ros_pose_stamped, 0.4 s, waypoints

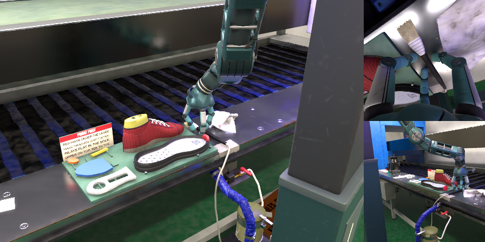R 414 -291 815, 0 0 -100, -94 -34 0, 35, tips 0 -26 152, 22 13 152, -22 13 152. Base. Camera -250 583 1400, 58 -68 -45, -76 -65 0
pose: {position: {x: 0.4137, y: -0.2909, z: 0.8151}, orientation: {x: 0.818, y: -0.575, z: 0.000, w: 0.002}}
gripper: {position: 0.0350}
thumb: {thumb_x: 0.0000, thumb_y: -0.0259, thumb_z: 0.1523}
index: {index_x: 0.0222, index_y: 0.0128, index_z: 0.1523}
middle: {middle_x: -0.0224, middle_y: 0.0129, middle_z: 0.1522}
base: {forward: 0.0000, left: 0.0000, turn_left: 0.000}

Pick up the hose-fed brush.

pose: {position: {x: 0.4135, y: -0.2910, z: 0.8123}, orientation: {x: 0.818, y: -0.575, z: 0.004, w: 0.002}}
gripper: {position: 0.0266}
thumb: {thumb_x: 0.0000, thumb_y: -0.0218, thumb_z: 0.1522}
index: {index_x: 0.0182, index_y: 0.0108, index_z: 0.1523}
middle: {middle_x: -0.0185, middle_y: 0.0110, middle_z: 0.1522}
base: {forward: 0.0001, left: 0.0000, turn_left: 0.000}
